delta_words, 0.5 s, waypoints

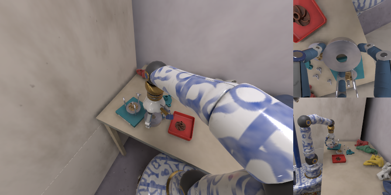R 31 444 283, 0 100 1, -100 0 -10, 79, tips 0 -49 146, 41 23 146, -41 23 146. Base. Camera 553, 0 73 68, 100 0 0

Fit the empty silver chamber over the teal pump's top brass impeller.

R left 34 up 47 away 33 tipaway 0 close 15t500517497i478487495m522488494
